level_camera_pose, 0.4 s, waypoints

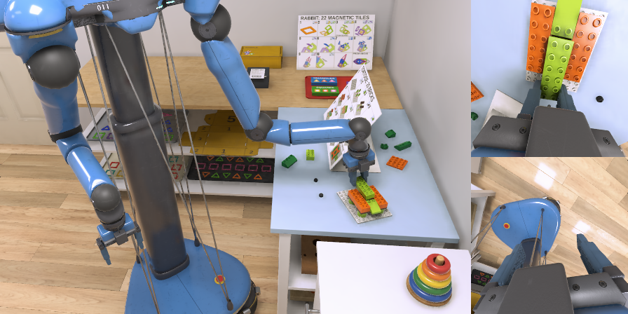R -388 941 789, 0 100 0, -83 0 -55, 94. L 387 925 1060, 14 99 4, -96 14 -25, 31. Base. Camera 1756, -3 60 80, 100 5 0
R403735447500600500417500445094 L597731515514599504404514475031 B500500500

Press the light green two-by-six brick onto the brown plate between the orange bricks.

L596733515510599503404510475000
